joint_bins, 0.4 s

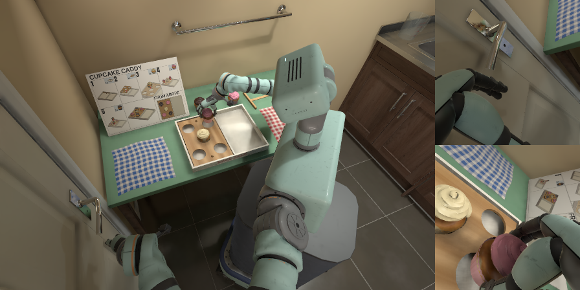R joints 25 59 -13 115 84 -82 30, 481 -279 890, 0 0 -100, 86 50 0, 52, tips 13 7 105, 17 71 106, 3 72 105. L joints -53 96 61 127 96 -63 55, 390 404 1014, 0 0 -100, -100 0 0, 81, tips 13 10 103, 18 -89 104, 3 -90 105. Torso joints 228. Base. Camera 106 474 1717, 24 -57 -78, -91 -41 2

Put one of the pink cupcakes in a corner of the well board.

128 127 128 127 127 129 127 114 128 129 127 128 128 128 128 126 128 128 128 128 128 128 128 128 255 128 128 128 128 128 128 128 128 128 128 128 128 128
